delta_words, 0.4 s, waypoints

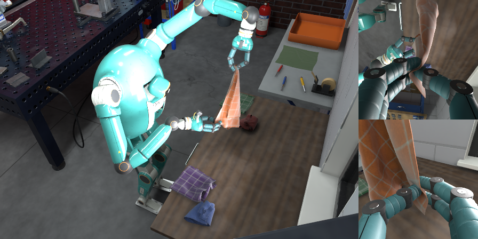R 146 1095 1083, 96 22 18, 19 -2 -98, 0, tips 0 -4 142, 12 5 145, -12 6 145. L 223 828 1169, -21 94 -27, 90 8 -43, 0, tips 0 2 142, 12 -4 144, -12 -7 146. Base. Camera 2078, -3 70 71, 100 4 0

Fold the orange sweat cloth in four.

R left 13 up 23 near 26 tipnear 3 ccw 12 tipleft 8t500516491i500488493m500485493 L left 1 away 13 tipnear 5 tipleft 1t500485490i500512494m500516492 B500500500
